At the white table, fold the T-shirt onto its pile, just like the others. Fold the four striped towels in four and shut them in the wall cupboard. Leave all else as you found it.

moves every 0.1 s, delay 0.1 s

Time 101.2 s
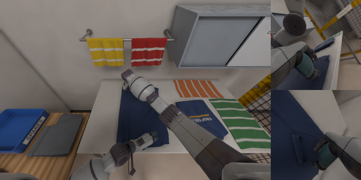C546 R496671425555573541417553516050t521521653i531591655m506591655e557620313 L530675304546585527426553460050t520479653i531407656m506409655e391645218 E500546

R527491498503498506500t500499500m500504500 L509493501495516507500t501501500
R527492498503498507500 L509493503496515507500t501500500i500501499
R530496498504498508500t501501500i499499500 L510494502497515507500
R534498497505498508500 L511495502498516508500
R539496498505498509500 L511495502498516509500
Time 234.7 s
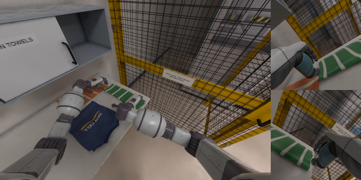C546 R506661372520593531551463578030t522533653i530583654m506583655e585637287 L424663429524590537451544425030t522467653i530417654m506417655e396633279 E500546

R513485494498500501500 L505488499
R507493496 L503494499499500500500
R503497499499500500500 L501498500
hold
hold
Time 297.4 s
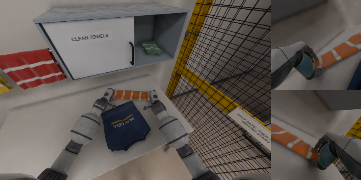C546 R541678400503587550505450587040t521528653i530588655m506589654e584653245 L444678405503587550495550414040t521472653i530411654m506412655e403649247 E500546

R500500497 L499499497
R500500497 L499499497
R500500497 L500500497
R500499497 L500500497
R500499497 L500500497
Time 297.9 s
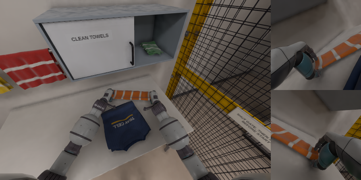C546 R541678398503587550505450587041t521527653i530588655m506589654e585653243 L444678404503587550495550414040t521472653i530411654m506412655e403649246 E500546

R500499497 L500500497
R500500497 L500500496
R500500497 L500500496
R500500497 L499499497
R500500498
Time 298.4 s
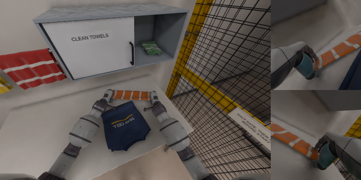C546 R541678397503587550505450587041t521527653i530588655m506589654e585654242 L444678402503587550495550414040t521472653i530411654m506412655e402649244 E500546

R500500498 L500500499
hold
hold
hold
R500495500500499500500t500496500i500504500m500504500 L500493500
R500489500499498500500t500493500i500507500m500507500 L500485499
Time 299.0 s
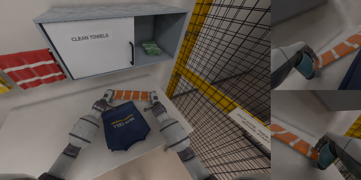C546 R541678396503587550505450587041t521527653i530588655m506589654e586653242 L444678402503587550495550414040t521472653i530411654m506412655e402649244 E500546

R500479501498498500500t500491500i500509499m500509500 L499473498
R500474501498497500500 L499466497
R500476501497494500500i500503500 L497468495
R500485501496490500500e536482519 L496477493500499500500e490495499
R498491502495487499500e541478523 L495485490500498500500
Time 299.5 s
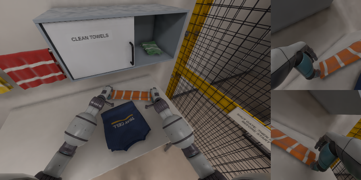C546 R540667397500589546498454589060t521518653i530598654m506599654e597648249 L443663400503586550496550414040t521472653i530411654m506412655e397646244 E500546

R495492504495486499500e539475526 L493487488500497500500
R491494505494485499500 L490490484
R488494506495484499500 L487490483500498500500
R485496506494484499500 L485493480499497500500
R483497506494484499500 L484494478499497500500
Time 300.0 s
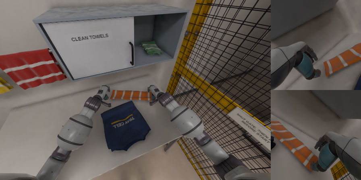C546 R535664399492592537472462588060t521518653i530598655m506599654e614635264 L438657392501586550500550414040t521472653i530411654m506412655e394646236 E500546

R482496508495484499500 L483493478500497500500
R482497508494484499500 L483495477
R482497508494484499500 L483495476500498500500
R481497509495484499500 L483494476500497500500
R482499509495484499500 L484494476500497500500
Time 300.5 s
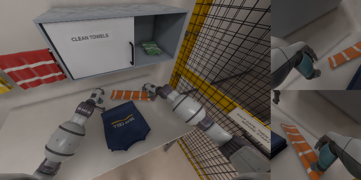C546 R525662402486596525446472579060t521518653i530598655m506599654e619622282 L428653379498587550504550414040t521472653i530411654m506412655e389644223 E500546

R483499509495484498500 L485493478500497501500
R483500508496484497500 L486493478e489492479
R483502508497484497500 L486493478500498500500e488491478
R482503508497485497500 L485493477500498500500
R482503508497485496500 L485493476500498500500
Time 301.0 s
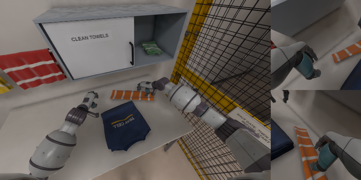C546 R515663406485598514424480562060t521518653i530598655m506599654e614613297 L420650367496586550508550414040t521472653i530411654m506412655e384640210 E500546

R482504508498484496500 L486493476500498500500
R482506507498484496500 L486493476499498500500
R481507507497485496500 L486493476499497500500
R481507508497485496500 L485493475
R481508509498485496500 L485494474500498500500
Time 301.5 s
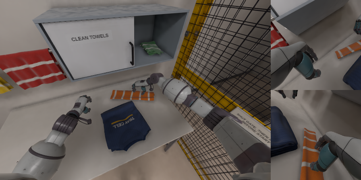C546 R505666409490599506408488538060t521518653i530598655m506599654e600609310 L412646353494587549511550414040t521472653i530411654m506412655e381635196 E500546

R480509508498485496500 L486493474500498500500
R480510508498485496500 L486494475500498500500
R482509508498486496500 L487494477500498500500e496486474
R487507506499490496500 L490496482500498500500
R491504504499494497500 L493497489
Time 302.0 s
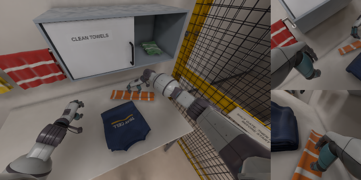C546 R495671413496600501401496511060t521518653i530598655m506599654e582605321 L405642340492587549514550415040t521472653i530411654m506412655e379628181 E500546

R496503501499497499500 L497499494
R499500501500499500500 L500499498
R501500500
hold
hold
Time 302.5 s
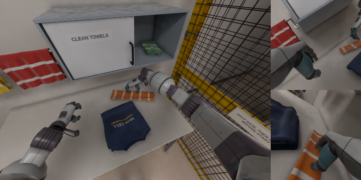C546 R494672414497600500400497507060t521518653i530598655m506599654e579604322 L403642338492587549515550415040t521472653i530411654m506412655e379627180 E500546

hold
R502498500500502500500t500505500i500497500m500497500 L503502506t500503500i500498500m500498500
R505496499500505501500t500506500i500495500m500495500 L507503513499501500500
R509495499501509501500i500495500 L513505523497502500500t500502500
R513493498501513502500t500504500i500495500m500495500e529503488 L519507531496503500500
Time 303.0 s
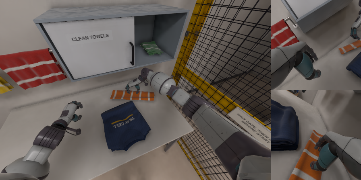C546 R495671414497600500401497512052t521522653i530594655m506595654e584605320 L406643342492587548514549414044t521475653i530410654m506410655e378630187 E500546

R514492497501515503500i500498500m500499500 L521509535496503500500
R515493496501516503500t501513498i500492498m500496499 L522509536496503500500
R515493495501516503500t500501500i500499500m500499500 L521509535496503499500
R516493495502516503500t500505500i500496500m500497500 L520509533496503499500e500507545
R515495495502516503500t500494501i500503501m500500501 L519510531496504499500e500505542
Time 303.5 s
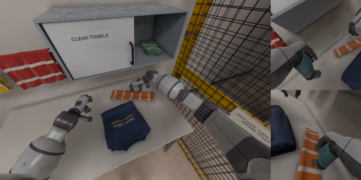C546 R503666412493600504409492540040t522530652i530588654m506591654e600607311 L417648360495591542509542410045t521475653i530409654m506410655e378637212 E500546

R515496495501516503500 L518510531496504499500e504505539
R516497495501515503500 L517510529496503499500e506505537
R516495496502515502500 L517508528497503500500
R515501493501516502500 L516512524496503500500
R515501494501516501500 L515510524496503499500
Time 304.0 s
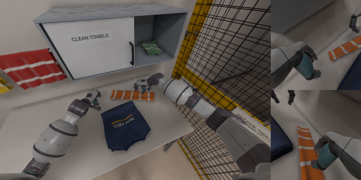C546 R512664409490599509427487567045t522525653i530590655m506591655e611611302 L428654377498594534503534406045t521475653i530409654m506410655e382639232 E500546

R515500495500516500500 L514509523496502499500
R515502494500517500500 L514511522495502500500
R515503493500517500500 L513511522495502500500
R515503493500517499500e505510485 L513510522496502500500
R515503494500517499500 L513510520496501500500
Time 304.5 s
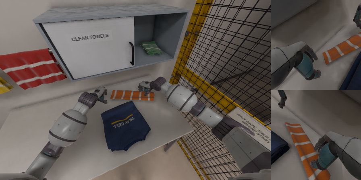C546 R520665406492599511449487585045t522525653i530590655m506591655e615616293 L434660388500596527500527404045t521475653i530409654m506410655e387640248 E500546

R516504494500517499500 L512511519496501500500
R516505493499517499500 L512511519496502500500
R516506493499516499500 L511512518496502500500
R516507493500516499500 L510512516496502500500
R516508492500517499500 L510512514495502499500
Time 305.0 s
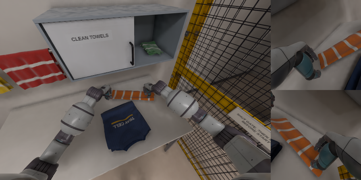C546 R530668402497599512481488597045t522525653i530590655m506591655e614623285 L442667399500598518497518402045t521475653i530409654m506410655e393640260 E500546

R515509492500516499500 L508510514496501500500
R514509493499515499500 L507510512497501500500
R511507495499511499500 L506509508497501500500
R506505496500507499500 L503505505498501500500
R503502498
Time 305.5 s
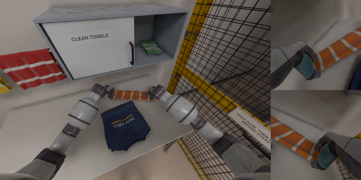C546 R537671399500599512504488599045t522525653i530590655m506591655e612628279 L445671404500599511494511401045t521475653i530409654m506410655e397639268 E500546

R500502499500501499500
L500500500
hold
hold
R500502500 L500502500
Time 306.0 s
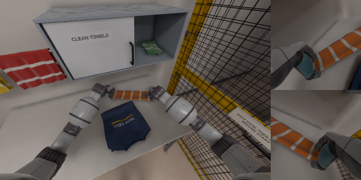C546 R537672399501599512505488599045t522525653i530590655m506591655e611629279 L445672404501599511494511401045t521475653i530409654m506410655e397639268 E500546

R500504500 L500504500
R500508500 L500509500
R500511500 L501512501
R500513501e499500500 L501514501
R500513501 L501513501
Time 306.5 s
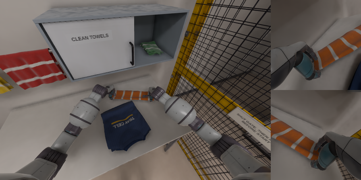C546 R537676399501599511505489599045t522525653i530590655m506591655e611629279 L445677404501599511494511401045t521475653i530409654m506410655e398640267 E500546

R501512501 L501513501
R500513500 L502513500
R500508501500500500500 L501510500
R500505501 L501506501
hold
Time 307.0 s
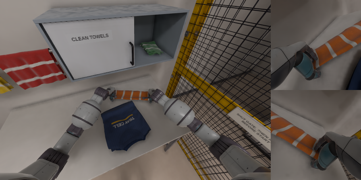C546 R537681401500599511505489599045t521525653i530590655m506591655e610630279 L446682405501599511494511401045t521475653i530410654m506410655e400641267 E500546

Lm500499500
hold
hold
Rt500503500i500497500m500496500 Lt501497500i500503500m500504500
Rt500505500i500495500m500495500 L500504501t501495500i500505500m500505500
Ri500495500m500495500 Lm500505500
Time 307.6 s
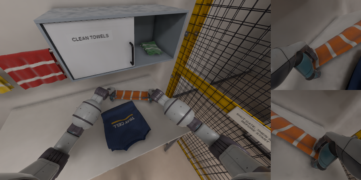C546 R537681400500599511505489599042t521526653i530589655m506589655e610630279 L446682405501599511494511401042t521474653i530411655m506411655e400641268 E500546

R501504502i500495500m500495500 Li500505500m500505500
Rt500504500i500495500m500495500 Lt500496500i500505500m500505500
Rt500504500i500495500m500495500 Lt500496500i500505500m500505500
Rt500504500i500494500m500495500 Lt500495500i500505500m500505500
Rt500505500i500494500m500495500 Lt500495500i500505500m500505500
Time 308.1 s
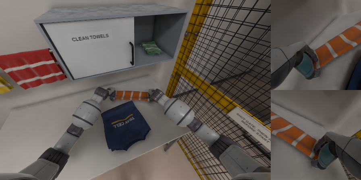C546 R537681400500599511505489599032t521529653i530581655m506581655e610630279 L446682405501599511494511401032t521471653i530418655m506418655e400641268 E500546

Rt500505500i500494500m500495500 Lt500495500i500505500m500505500
Rt500505500i500494500m500495500 Lt500494500i500506500m500506500
Rt500505500i500493500m500495500 Lt500494500i500506500m500506500
Rt500506500i500493500m500494500 Lt500494500i500506500m500506500
Rt500506500i500492499m500494500 Lt500494500i500506500m500506500
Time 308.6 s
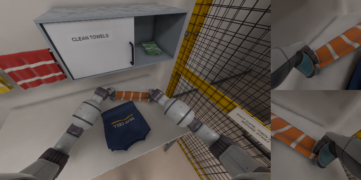C546 R537681400500599511505489599016t522536653i530572656m506573655e610630279 L446682405501599511494511401016t521463654i530427655m506427655e400641267 E500546

Rt500506500i500492499m500494500 Lt500494500i500507500m500506500
Rt500506500i500492499m500494500 Lt500493499i500507499m500506499
Rt500507500i500492499m500494500 Lt500493499i500508499m500506499
Rt500508499i500498499m500494499 Lt500493499i500507499m500506499
Ri500499499m500497499 Lt500497500i500504499m500501500
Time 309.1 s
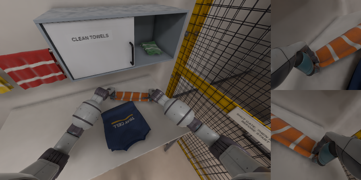C546 R537681401500599512505488599005t522540654i530566656m506566655e610630279 L446682405501599512494512401005t522458654i530433656m506433655e400641267 E500546

Rt501517495i499488496m500495498 Lt501485496i500511496m500505498
Rt502528490i499481493m501491496 Lt502472490i499519492m501509496
Rt504538485i499476489m501488494 Lt503464485i499525489m501512494
Ri498476489
hold
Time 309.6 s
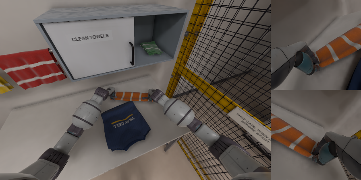C546 R537681400500599512505488599000t522543654i530563655m506563654e610630279 L446682405501599512494512401000t521456654i528435655m506436654e400641267 E500546

Rt503536485 Li500525489m501510495
Rm501489495
Lt504465485m501511495
hold
Rt503537485
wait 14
R501501501 L500500501500500500500
R501495502501500500500 L500495502501500500500
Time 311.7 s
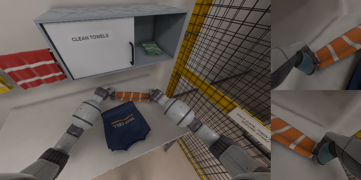C546 R537681400500599511505488599000t522543654i530563655m505562654e610630279 L446681405501599512494512401000t522456654i531436655m506437654e400641267 E500546

R502486505503500500500 L499486505502500500500
R502478508504500500500 L499477508504500500500i497524489
R501475510505500500500 L500472511506500500500
R501476511506500499500 L501474512506500499500
R501476514508501499500m502489494e502496505 L500476514507500499500t503464485e498497505
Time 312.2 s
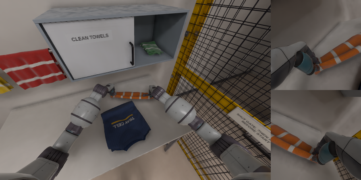C546 R538669405501598520505480598000t522544654i530563655m505562654e611629280 L446669410501598520494520402000t522456654i532436655m506438654e399640269 E500546

R501475517509500500500 L500476516509500500500e499497506
R501477518509500500500m501489494 L501477518509500500500
R501478520509500500500 L502478520509500499500
R500482521508500499500 L502482521508500499500i496524489
R501486522507500499500 L501486522507500500500
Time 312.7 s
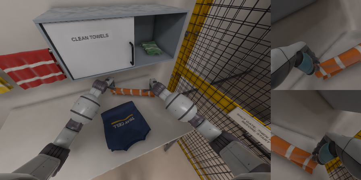C546 R538656416502594535505465593000t522544654i530564655m506563655e610627284 L447656421502594535495535406000t522455654i532436655m506438654e400638273 E500546

R501488524506500500500 L501488525506500500500
R502489526505500500500 L501490526505500500500
R501490527504500500500e492493516 L502490527504500500500
R502491529504500500500 L502491528504500500500
R502493529504500500500 L501492529504500499500
